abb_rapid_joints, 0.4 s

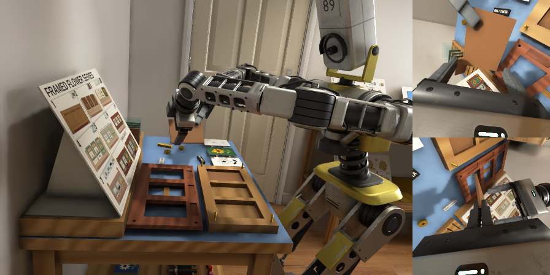R joints 116 78 -116 129 -96 32 -108, 451 -186 160, 59 56 -58, 2 71 71, 4. L joints 96 4 -94 57 -51 57 -139, 533 -142 158, -2 -71 -71, 3 71 -71, 98. Torso joints 287. Base. Camera 783 739 403, -36 -89 -28, -93 34 10
T_ROB_R: MoveAbsJ [115.9,77.8,-115.9,129.0,-96.4,32.2,-107.6], vmax, fine, tool0;
T_ROB_R: g_MoveTo 3.9;
T_ROB_L: MoveAbsJ [96.2,3.8,-94.1,56.7,-50.8,56.9,-139.0], vmax, fine, tool0;
T_ROB_L: g_MoveTo 98.0;
Set_torso [287.2];
Set_base [0.0,0.0,0.0];

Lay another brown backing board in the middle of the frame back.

T_ROB_R: MoveAbsJ [115.8,77.8,-115.9,128.8,-96.2,32.2,-107.9], vmax, fine, tool0;
T_ROB_R: g_MoveTo 0.0;
T_ROB_L: MoveAbsJ [96.0,3.5,-94.2,56.5,-51.0,56.6,-139.0], vmax, fine, tool0;
Set_base [0.1,0.0,0.0];
